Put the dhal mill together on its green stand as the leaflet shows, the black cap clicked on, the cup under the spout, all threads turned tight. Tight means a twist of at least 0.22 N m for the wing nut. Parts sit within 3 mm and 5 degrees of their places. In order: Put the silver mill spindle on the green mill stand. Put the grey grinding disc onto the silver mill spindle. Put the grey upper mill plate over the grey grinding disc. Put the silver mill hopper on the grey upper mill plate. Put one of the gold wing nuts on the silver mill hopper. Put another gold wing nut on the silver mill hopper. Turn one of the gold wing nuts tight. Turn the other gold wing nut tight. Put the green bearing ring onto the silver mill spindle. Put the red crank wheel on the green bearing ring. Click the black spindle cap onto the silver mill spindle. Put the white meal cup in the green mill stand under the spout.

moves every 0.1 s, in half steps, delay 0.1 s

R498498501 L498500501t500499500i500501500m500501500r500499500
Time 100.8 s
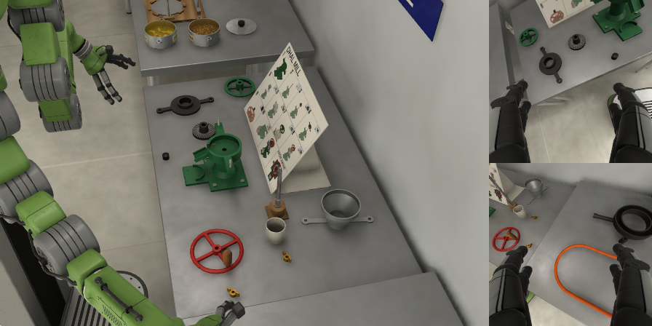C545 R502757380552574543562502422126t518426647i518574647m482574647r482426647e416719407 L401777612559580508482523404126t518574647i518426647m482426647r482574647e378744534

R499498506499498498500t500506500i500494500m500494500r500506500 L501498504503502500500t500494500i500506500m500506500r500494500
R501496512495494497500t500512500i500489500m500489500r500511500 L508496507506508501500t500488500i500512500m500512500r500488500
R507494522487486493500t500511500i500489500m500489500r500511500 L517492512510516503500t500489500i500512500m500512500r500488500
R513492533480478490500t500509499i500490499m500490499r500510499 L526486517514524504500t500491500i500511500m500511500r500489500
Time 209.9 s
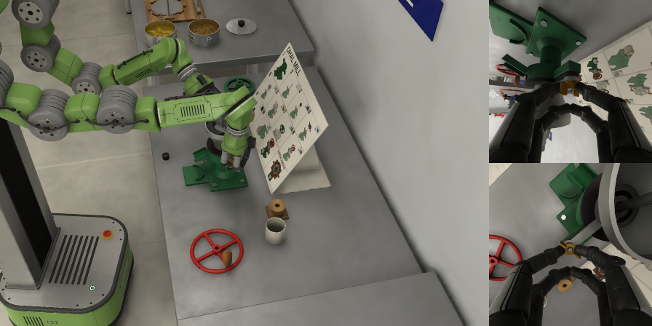C545 R495788532498599514547488588011t519486645i518513645m482504641r482495642e418729521 L481785580558558442571500570011t519513645i518486645m482495642r482505642e374779617

R493496498497538500500i500465477 L498498501500538500500t500480491i500528486m500518491r500482491
R493496495498540501500 L498498501498540501500t500479490i500529484m500519490r500481490
R493496495498542504500 L497498500498540501500t499478489i500532482m500521488r500479488
R493496495498542504500 L497498500501540502500i500533481m500522487r500478487
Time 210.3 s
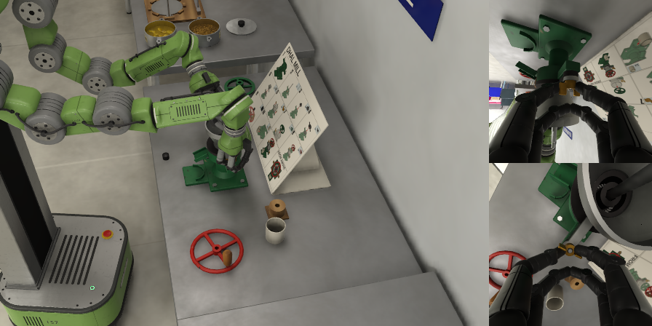C545 R494788531500599512571491570011t518486645i518513645m482504641r482495642e416730521 L481785580538557427589500546011t519513646i518486646m482495642r482505642e383775620

R492496496498544501500 L497498500501542502500t499477488m500523486
R492496496498544501500 L497498500500542500500t500474486i500537477m500526483r500474483
R492496496500544503500 L497498500498540501500t500472485i500539475m500529481r500472481
R492496496500542503500t502527485i500463477m500473482r500527482 L497498500500540503500
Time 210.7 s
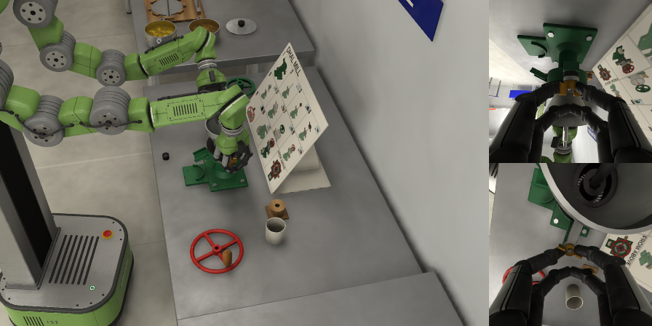C545 R493788531502599511588493547011t517486645i518513645m482504641r482495642e414730521 L481785579516557419598501520011t519513645i518486646m482495642r482505642e394768622

R492496496500542503500 L497498500501540502500m500528481
R492496499498544504500 L497498500501540502500
R492496499500540503500 L497498500501536502500
R493496498500532503500 L497498500501530502500
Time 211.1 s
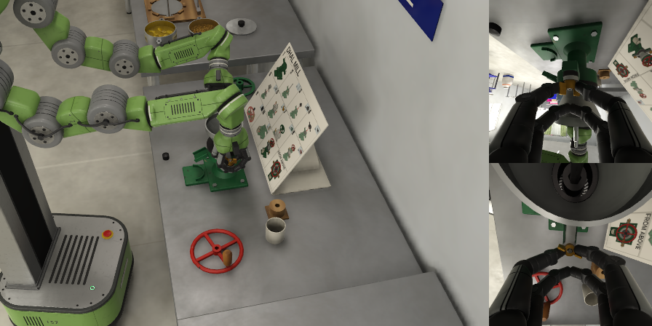C545 R492788530503600509597495523011t517486645i518513645m482504641r482495642e412729521 L481784579495557418600501495011t519513645i518485646m482495642r482505642e406759623

R494496499500522500500 L494498499501520502500t499474486i501539475m500527482r500473482
R496496498500512500500
Ri499464477 L494498499
Ri499464477 Lt499475486i501538475m500526483r500474483
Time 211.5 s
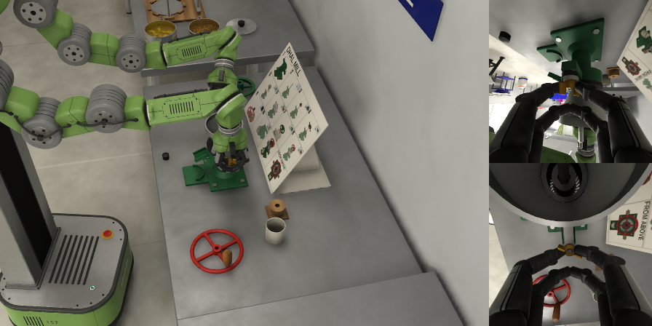C545 R491788530503600509598496518011t516486645i518513645m482504641r482495642e412729521 L480784579491557419599501490012t519513645i518485646m482495642r482505642e409756623

Rt502526486i498465478m500474483r500526483 Lt499476487i501537477m500525484r500475484
Rt501513495i499482492m500487494r500514494 Lt499488495i501519492m500513494r500487494
R497496500500502500500t500499500i500499500m500499500r500501500 L494498499500502500500t500501500i500501500m500501500r500499500
R497498500500500500500i500501500m500501500r500499500e507508499 L494498499500500500500i500499500m500499500r500501500e507494499
R497498500500496500500t501499499i500502499m500501499r500499499e507512499 L496498501501496502500t500501500i500499499m500499499r500501499e498500501
R498498497502496499500t501499499i500502499m500501499r500499499e507512499 L497498500501494502500t500501500i500498499m500499499r500501499e496504501
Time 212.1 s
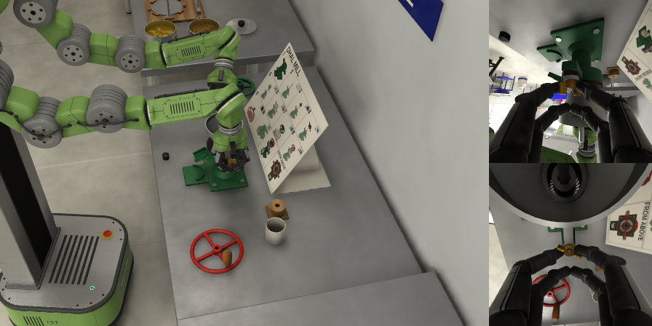C545 R491788530502600509598496519015t516484646i518514645m482506642r482492643e412730521 L480784579492557419600501491016t520515646i518483647m482493643r482507643e408757623

R499498498502494499500t501497500i500503500m500502500r500498500 L497498500500494500500t500502500i500497500m500498500r500502500e496508501
R497498500500494500500t502493500i500508501m500511502r500490502e507510499 L497498500500494500500t499508500i500492500m500489502r500511502e500502500
R497498500500494500500t502492501i500509501m500513503r500488503 L497498500500494500500t499509500i500494500m500487503r500513503
R497498500500494500500t502493501i500509501m500512503r500489503 L497500500500494500500t499505501m500488503r500512503
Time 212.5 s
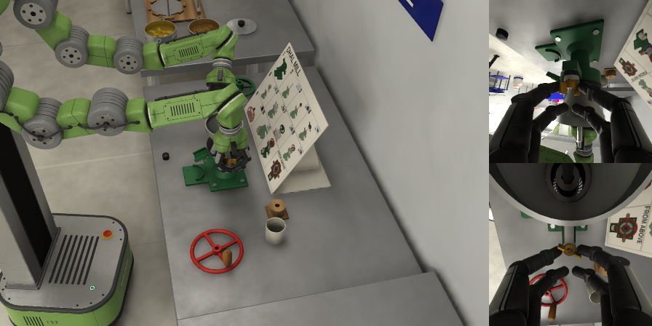C545 R492788530502600509597495524030t518476646i518522646m482517644r482483644e413732521 L480784579496557418600501496031t519524646i518477647m482483645r482517645e406758623

Rt501498501i500503501m500508503r500493503 L497498500500494500500i500499500m500493502r500507502
R497500500500498500500t500501501r500496502 Lm500496501r500504501
Rt500502500m500503501r500497501
Ri500499500
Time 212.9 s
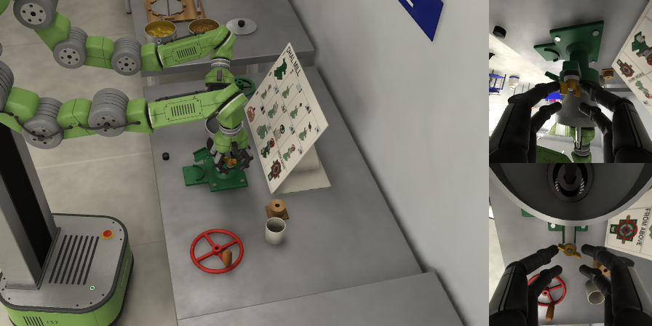C545 R492788530502600509597496526032t518476647i518524646m482523646r482477647e413732521 L480784579498557418600501498031t518524647i518476647m482477646r482522646e405759623

hold
Lr500501501
hold
R496498498
L496498498
R496498498
R494498499
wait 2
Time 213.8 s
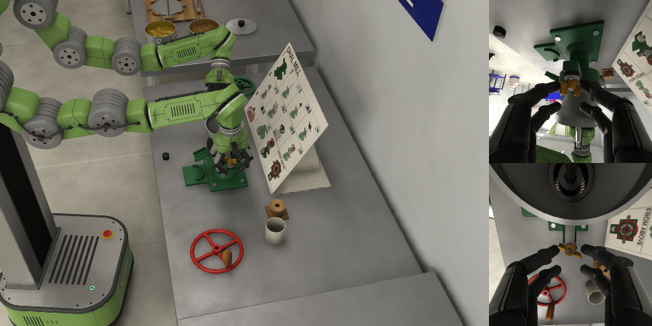C545 R492788530502600509597496526032t518476646i518524646m482523646r482477647e413732521 L480784579497558418600501498031t518524647i518476647m482477646r482524647e405759623

R499492498 L497492500e501484502
R498484497e504492499 L497484502e501482502
R497474490500498497500e505498496 L496474511500498500500
R496472482499498498500t500497500i500503500m500503500r500497500e505502491 L493472521500496500500t500502500i500498500m500497501r500502500
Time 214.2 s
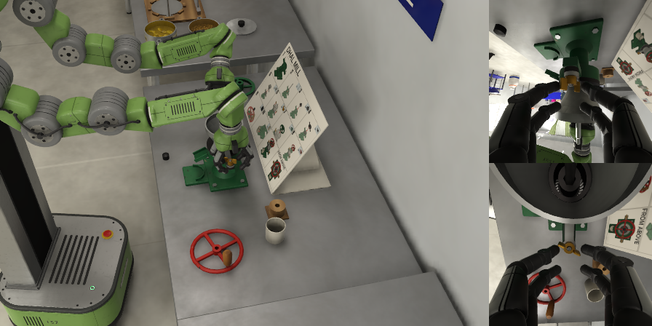C545 R492785529503600509596495527032t518476646i518524647m482523646r482476647e413732521 L480781581498558418600501499031t518524647i518476647m482477646r482524647e405757623

R498472471495492494500t500494500i500506500m500506500r500494500e503502490 L495472539502490499500t500506500i500494500m500493501r500506500
R493486462491486492500 L496488554501482502500m500494500
R488500459487480487500 L502502570502472503500
R484510457483476485500i500501500 L504514576505466503500
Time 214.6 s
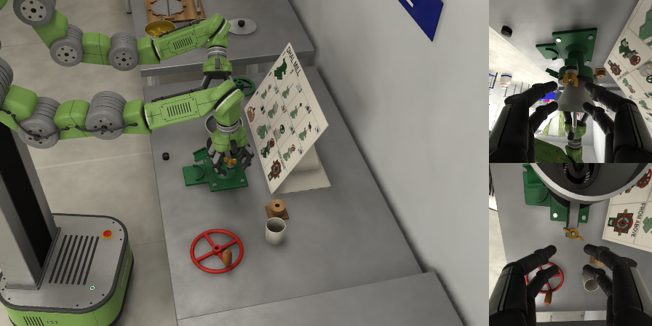C545 R491783521509600503592490537043t518471646i518529647m482529646r482471647e410735519 L481780593510559420599502514042t518529647i518471647m482471647r482529647e401758627

R482516458481472482500 L505520580505462503500
R483518455481472482500 L507522581504462502500
R483520455481472482500 L507522581504462502500
R483520455481472482500 L506522579505460503500
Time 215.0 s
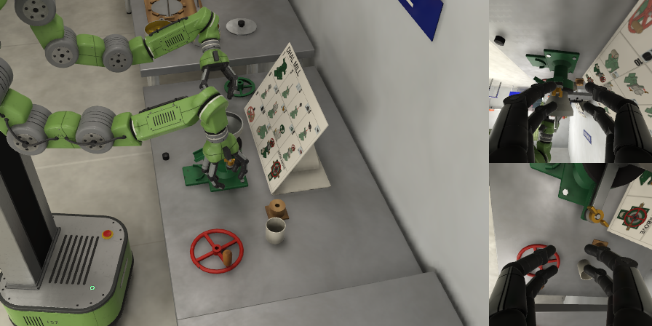C545 R488786512522597493581485556043t518470646i518530647m482529646r482471647e402748518 L483784610529562427592504540043t518529647i518471647m482471647r482529647e394763632

R483520455479472483500 L506522579505460503500
R483518455479472483500 L506522579504460502500
R483520455481472482500 L507522581504460502500
R483520452481472482500 L506522579505462503500
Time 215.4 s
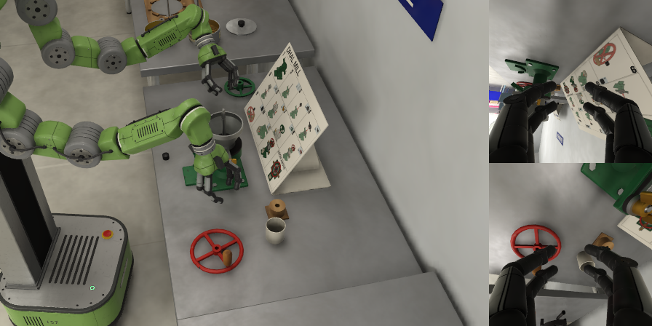C545 R486790504535593487568485571043t518470646i518530647m482529646r482471647e392759516 L485789625545564438579504561043t518529647i518470647m482471647r482529647e387767634

R483520452481472482500 L508522578507462502500
R484520454481472482500 L508520578507460502500
R483520455481472482500 L508522578505460503500
R481520454481472482500 L509522579504460502500
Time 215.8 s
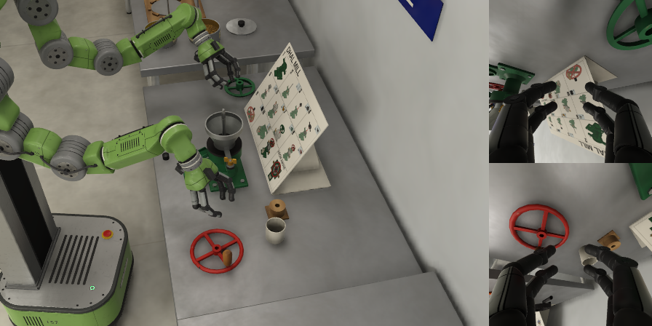C545 R483794495549586483551488585043t518470646i518530647m482529646r482471647e382769513 L487793641558567454560503580043t518529647i518470647m482471647r482529647e384770636

R481520454481472482500 L509524579504460502500
R484522454481472482500 L508522578507460502500
R484520454481472482500 L508520575507462502500
R484518457482474484500 L509518569505464503500
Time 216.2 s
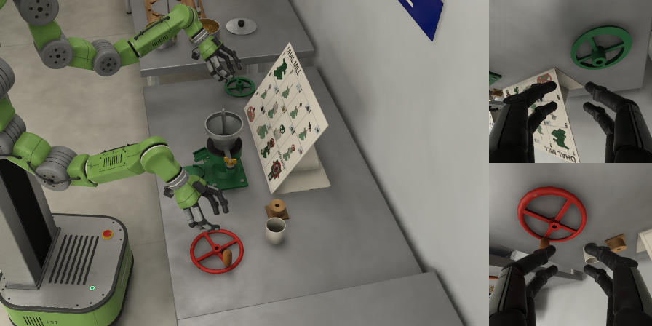C545 R481798485562576484531495595043t518470646i518530647m482529646r482471647e371776511 L489799658567570473536502593043t518529647i518470647m482471647r482529647e382771638

R487512467487480487500 L506514553504470502500
R491508479490486490500 L504510535503480500500
R494504489 L501504517503490500500
hold
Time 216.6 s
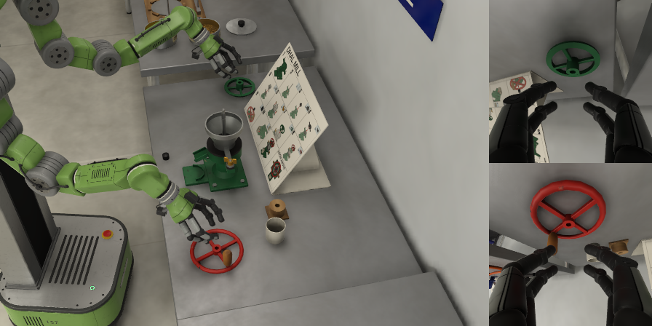C545 R479800480569571485521500598043t518470646i518530647m482529646r482471647e366779511 L491801667569571485521500598043t518529647i518470647m482471647r482529647e382772638

R499498498
L499498498
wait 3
R500500500
hold
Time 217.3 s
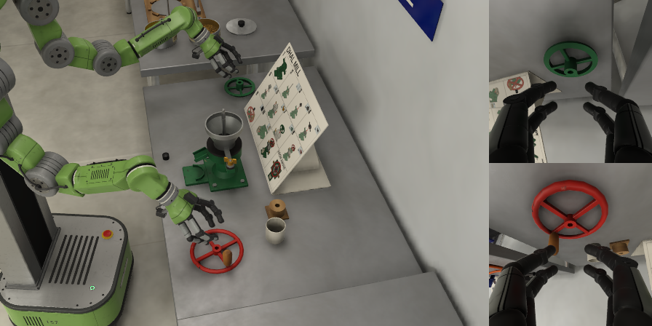C545 R479800480569571485521500598043t518470646i518530647m482529646r482471647e366779511 L491801667569571485521500598043t518529647i518470647m482471647r482529647e382772638

hold
hold
L503504498
L510510497
L519520495
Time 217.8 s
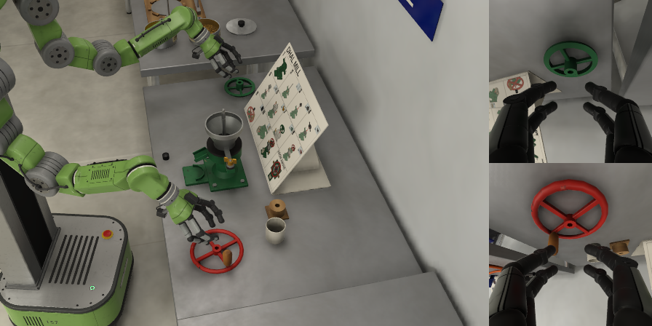C545 R480800480569571485521500598043t518470646i518530647m482529646r482471647e366779511 L491802667569571485521500598043t518529647i518470647m482471647r482529647e383772638

L522530493
L524536491
L521538494
L515534496
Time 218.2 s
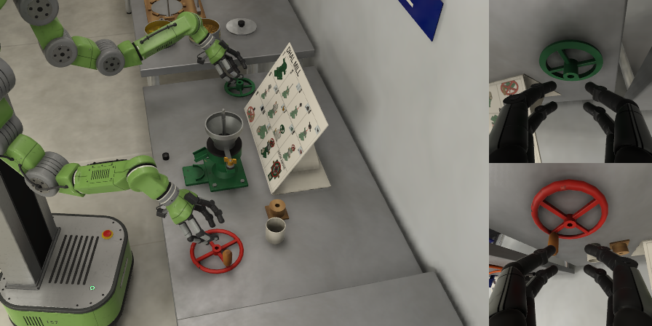C545 R480800480569571485521500598043t518470646i518530647m482529646r482471647e366779511 L496808666569571485522500598043t518529647i518470647m482471647r482529647e386772639

L508530497
L502522496
L499514498
hold
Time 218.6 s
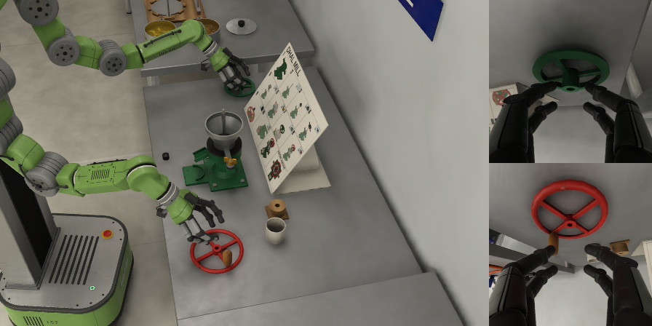C545 R480800480569571485521500598043t518470646i518530647m482529646r482471647e366779511 L498814665569571485521500598043t518529647i518470647m482471647r482529647e387772639

hold
hold
Lt500494500i500506500m500505500r500493500
Lt500488500i500511500m500511500r500488500
Lt500487500i500512500m500512500r500487500
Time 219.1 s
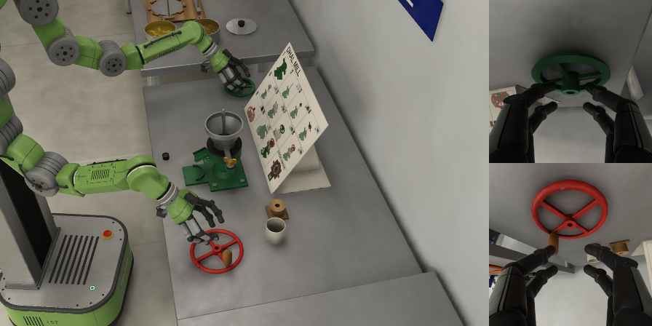C545 R480800480569571485521500598043t518470646i518530647m482529646r482471647e366779511 L498815665569571485521500598037t518526647i518473647m482473647r482526647e387772639

Lt500488500i500512500m500512500r500487500
Lt500499500i500505500m500505500r500494500
Li500500499m500505500r500495499
L499500498t500492497i500508497m500504498r500494497
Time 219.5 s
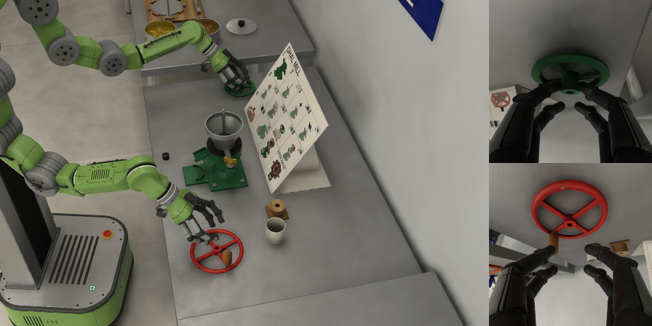C545 R480800480569571485521500598043t518470646i518530647m482529646r482471647e366779511 L498815666569571485521500598023t518519648i518480648m482485647r482514647e387772639

Lt500485495i500517494m500513495r500486494
Lt500480492i500525490m500519490r500480490
L499498498499500498500t500480492i500526489m500517492r500483492
hold
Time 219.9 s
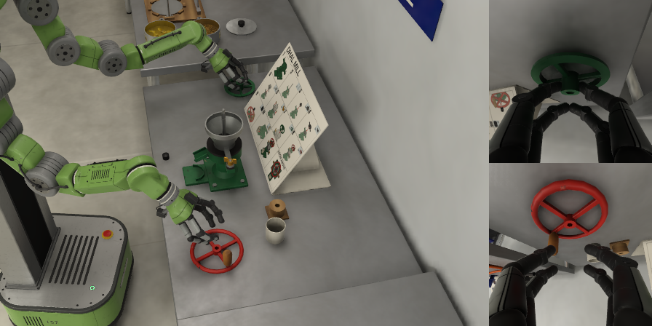C545 R480800480569571485521500598043t518470646i518530647m482529646r482471647e366779511 L498815666569571485521500598020t518517647i518481647m482493643r482504643e387772639

hold
L498488497
L498474497
L498450491
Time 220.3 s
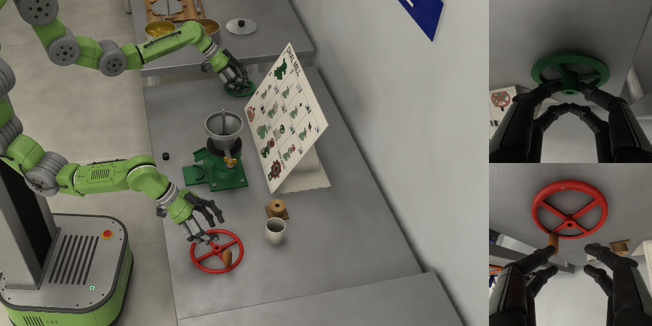C545 R480800480569571485521500598043t518470646i518530647m482529646r482471647e366779511 L498813665569571485521500598020t519517647i518481647m482493643r482504643e387772638

L495434481
L490424465
L486422447
L485422433500498500500
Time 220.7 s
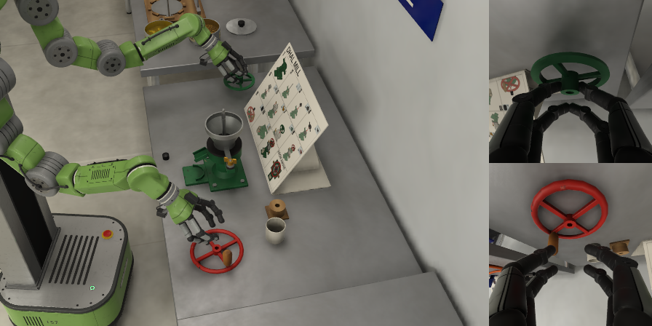C545 R480800480569571485521500598043t518470646i518530647m482529646r482471647e366779511 L497799659569570485521500598020t519517647i518481647m482493643r482504643e385771635

L484422421
L483420417
L482420415
L482420415e502492473
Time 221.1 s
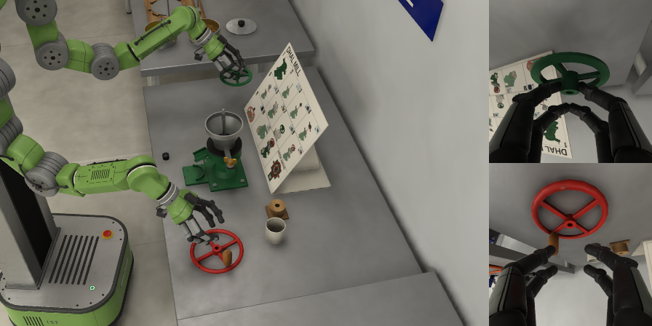C545 R480800480569571485521500598043t518470646i518530647m482529646r482471647e366779511 L494784643570570486520500598020t519517647i518481647m482493643r482504643e382770629

L482420415500500500500
L483420417
L483420417
L482420415498500501500
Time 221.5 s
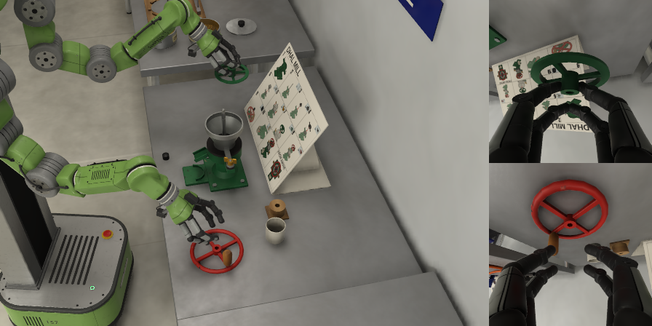C545 R480800480569571485521500598043t518470646i518530647m482529646r482471647e366780511 L491768626570570487519499598020t519517647i518481647m482493643r482504643e383767623

L482422412
L484426411500498500500
L484430408
L485438407
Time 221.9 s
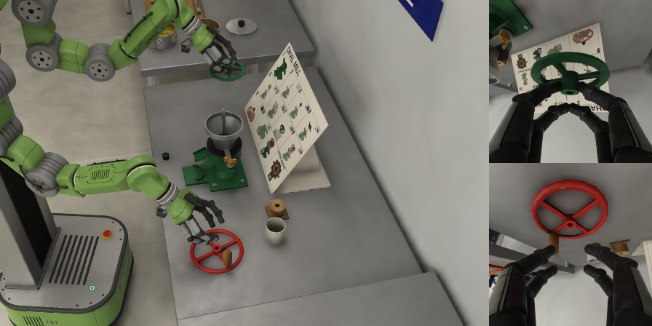C545 R480800480569571485521500598043t518470646i518530647m482529646r482471647e366780511 L487753608570570488518499598020t519517647i518481647m482493643r482504643e386761616

L487446406
L493456407
L494466408
L497478406
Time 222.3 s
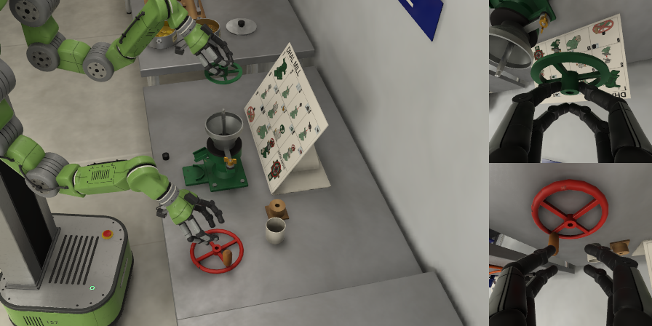C545 R480800480569571485521500598043t518470646i518530647m482529646r482471647e366780511 L486745589570571488518499598020t519517647i518481647m482493643r482504643e389755608

L497486403
L499492399498498501500
L500496400
L501504410499500498500
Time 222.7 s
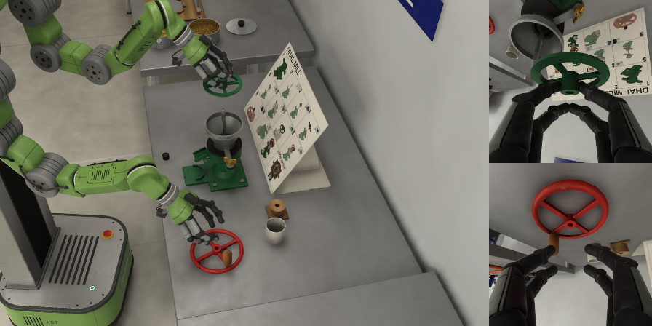C545 R480800480569571485521500598043t518470646i518530647m482529646r482471647e366780511 L487743571569571488517500599020t519517647i518481647m482493643r482504643e391751598

L500510429
L499512457
L498508481
L496506495
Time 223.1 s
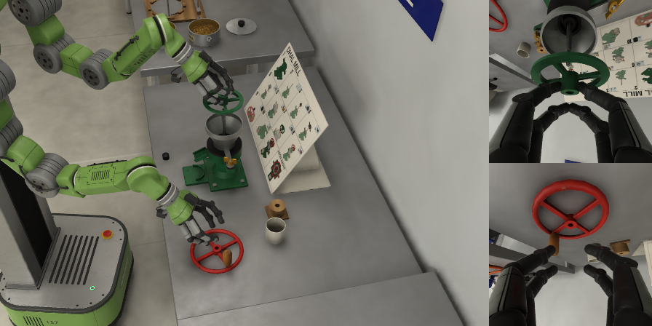C545 R480800480569571485521500598043t518470646i518530647m482529646r482471647e366780511 L487746557570570488517500598020t519517647i518481647m482493643r482504643e391751593

hold
hold
hold
L498496501500498500500
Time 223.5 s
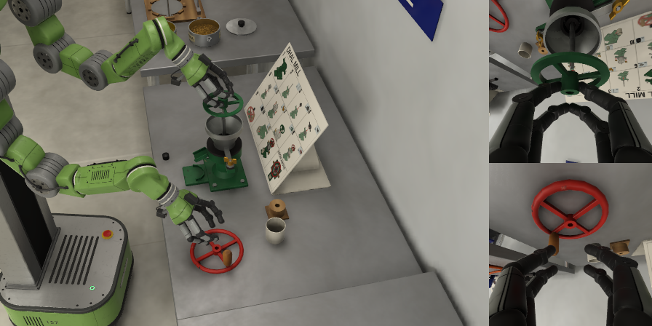C545 R480800480569571485521500598043t518470646i518530647m482529646r482471647e366780511 L487746557570570488518500598020t519517647i518481647m482493643r482504643e391751593

hold
L497500502
L497504505
L498506507
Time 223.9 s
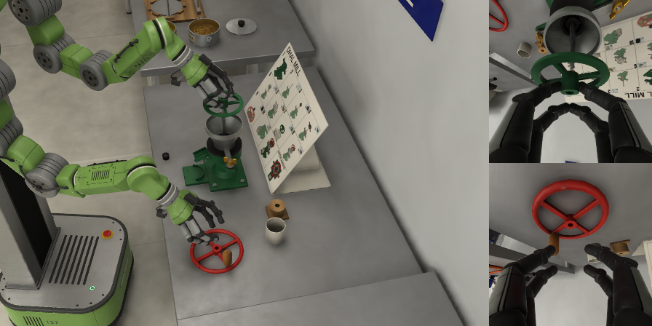C545 R480800480569571485521500598043t518470646i518530647m482529646r482471647e366780511 L487747557570570488517500599020t519517647i518481647m482493643r482504643e391752593

L499508506
L498512504501500502500
L497516502
L496520501
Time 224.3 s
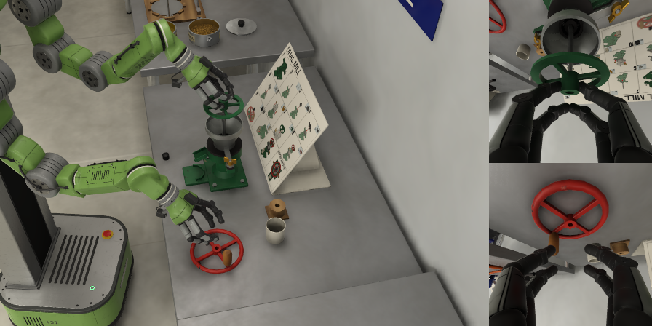C545 R480800480569571485521500598043t518470646i518530647m482529646r482471647e366780511 L487749558569571489517499599020t519517647i518481647m482493643r482504643e390753593

L496522501
L497522502
L500522503
L500526503
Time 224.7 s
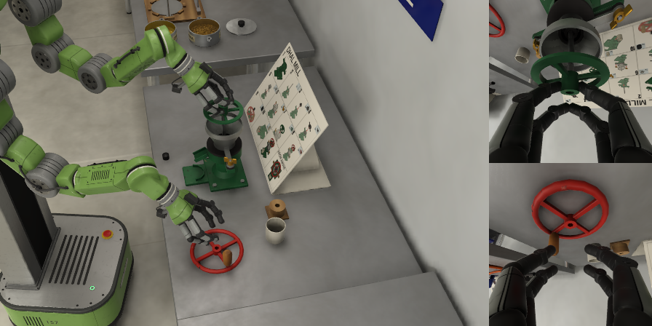C545 R480800480569571485521500598043t518470646i518530647m482529646r482471647e366780511 L487754558569571489517499599020t519517647i518481647m482493643r482504643e389756594

L498530501
L497530502
L498526501
L497524502
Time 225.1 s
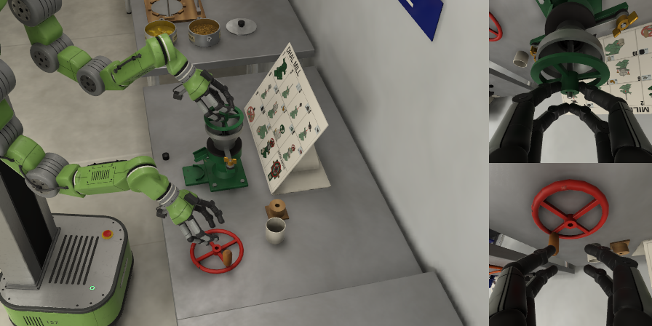C545 R480800480569571485521500598043t518470646i518530647m482529646r482471647e366780511 L488761558569571489517499599020t519517647i518481647m482493643r482504643e387759595

L498524501
L498518501
L498510501
L497504502
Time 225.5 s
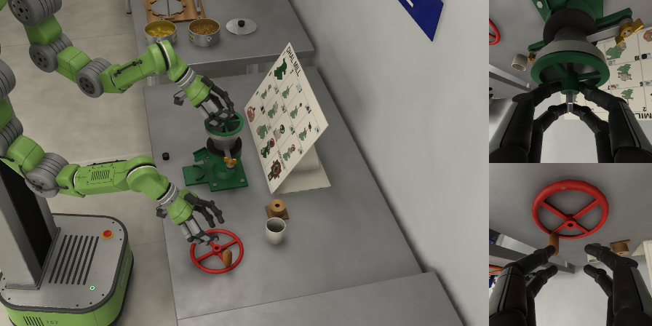C545 R480800480569571485521500598043t518470646i518530647m482529646r482471647e366780511 L488765558569571489517499599020t519517647i518481647m482493643r482504643e386761596

hold
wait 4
L498498504
hold
hold
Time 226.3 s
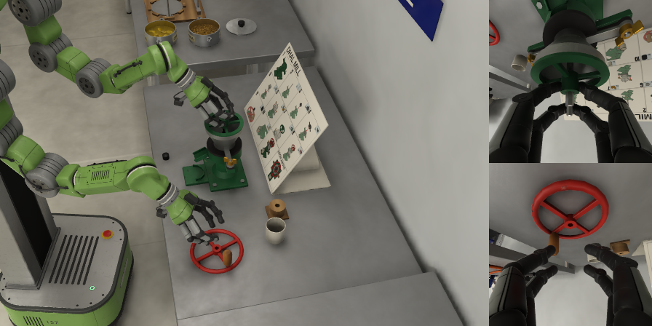C545 R480800480569571485521500598043t518470646i518530647m482529646r482471647e366780511 L488765558569571489517499599021t519518648i518480647m482492644r482504644e386761596

hold
Lt500490497i500514496m500507497r500493497
Lt500501500i500501500m500501500r500499500
Li500499500m500499500r500501500
Lt500501500i500499500m500499500r500502500
Lt500501499i500499499m500498499r500502499
Lt500502500i500498500m500498500r500502500
Lt500508499i500492499m500489501r500514501
Lt500508499i500490499m500485502r500518502
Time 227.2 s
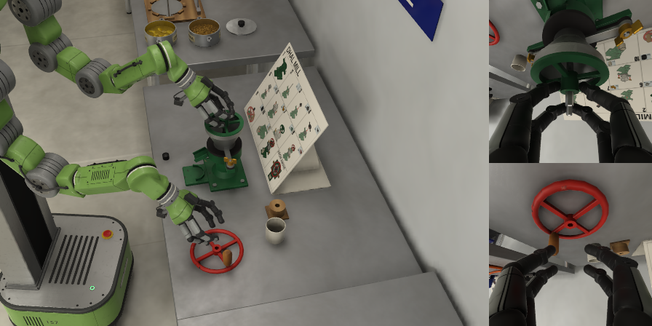C545 R480800480569571485521500598043t518470646i518530647m482529646r482471647e366780511 L488765558569571489517499599030t519522647i518476647m482488644r482509644e386761596

Li500494499m500486502r500517502
Lt500502500i500499500m500491502r500510502
Li500502500m500495501r500505501
hold
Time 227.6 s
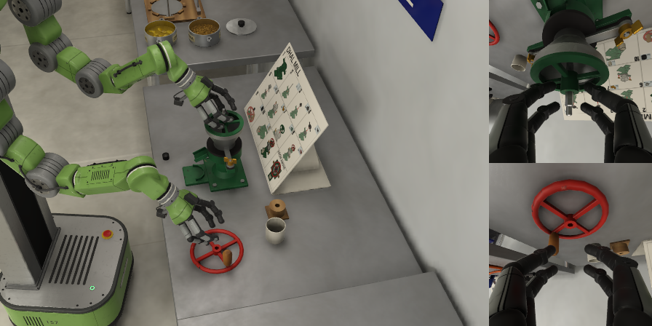C545 R480800480569571485521500598043t518470646i518530647m482529646r482471647e366780511 L488765558569571489517499599040t519527647i518472646m482473646r482527646e386761596

hold
Li500501500
Lr500501500
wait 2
R501506502e502498499 L497490502e505504496
R506516501e503502500 L492478503
R510530500e504506499 L481462505
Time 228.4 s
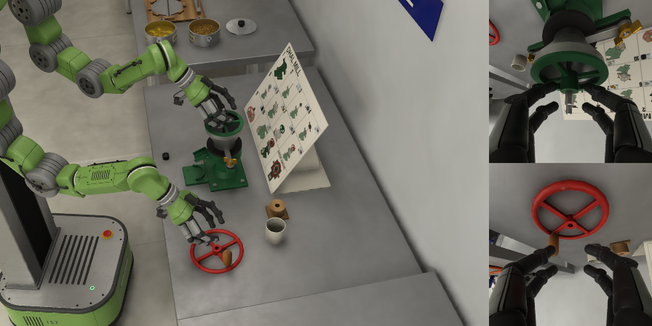C545 R480802480569571485521500598043t518470646i518530647m482529646r482471647e366780511 L487763558570571489517499599039t519527647i518472646m482473646r482527646e386761596

R514540499e507506499 L467450506
R514546499e506506501 L452448510500502500500
R513544500e506506501 L443454515500506500500t500499500i500501500m500501500
R507542502e503508500 L441468519501514502500m500500501
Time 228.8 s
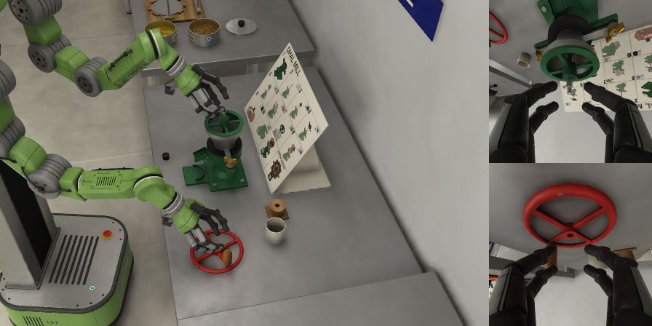C545 R483811479569571485521500598043t518470646i518530647m482529646r482471647e367781511 L479754560570571487518499598039t519527647i518472646m482473646r482527646e383760596

R504536502 L448482518502518503500m500500501
R503528500 L460500517502520503500m500499500
R500516500t500502500i500497500m500498500r500502500 L470512516502522503500m500500499
R500508500t500508500i500492500m500492500r500507500 L472526517504526505500
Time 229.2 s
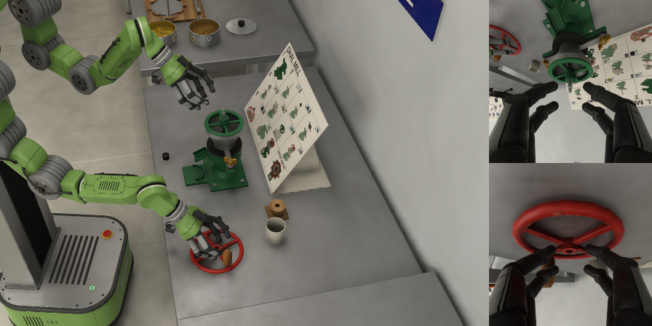C545 R484817480569571485521500598042t518471646i518529647m482529646r482473646e368782511 L470753563566572479532498595037t519526647i518473646m482473647r482527646e379761601

Rt500512500i500488500m500488500r500511500 L470532516505530503500t500501500
Rt500512500i500488500m500488500r500511500 L465542517505534503500
Rt500512500i500488500m500488500r500511500 L464546518504536505500
Rt500503499i500496499m500497499r500503499 L465550520504538505500
